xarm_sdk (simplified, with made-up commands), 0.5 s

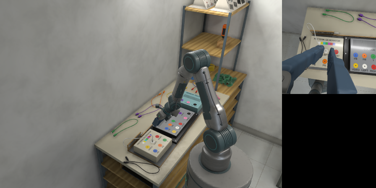R 427 -282 236, 47 -9 -88, -47 -87 -16, 16. Base. Camera 148 968 1325, 25 -80 -55, -96 -29 -2
arm.set_servo_cartesian([427.2, -282.3, 235.8, -169.9, -26.6, -32.7])
arm.set_gripper_position(151)
base.move(0.0, 0.0, 0.0)

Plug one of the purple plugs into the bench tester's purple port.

arm.set_servo_cartesian([425.9, -287.0, 234.9, -169.5, -26.5, -32.8])
base.move(-42.4, -102.3, 0.0)
